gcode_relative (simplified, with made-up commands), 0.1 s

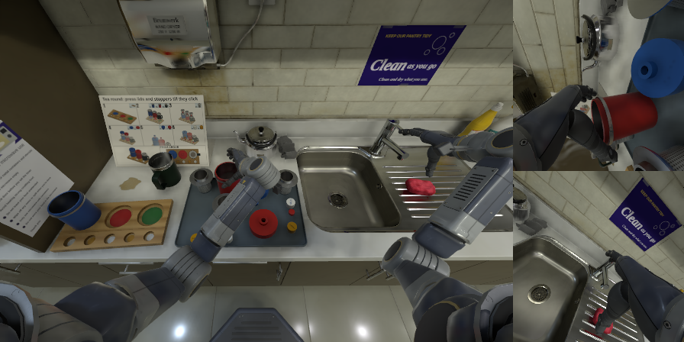R 540 -484 223, 21 0 -98, 98 1 21, 96, tips -12 -11 117, 26 138 102, 4 140 113, -16 134 108, -36 121 88. L 576 99 116, 12 72 -68, -99 17 0, 96, tips 15 18 120, 21 -112 121, 4 -113 122, -12 -113 118, -28 -109 98. Base. Head 0 49. Camera 112 -2 651, 66 0 -75, 0 -100 0

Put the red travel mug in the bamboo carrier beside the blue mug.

T2 G91 G1 X0.2 Y0.1 Z-5.9
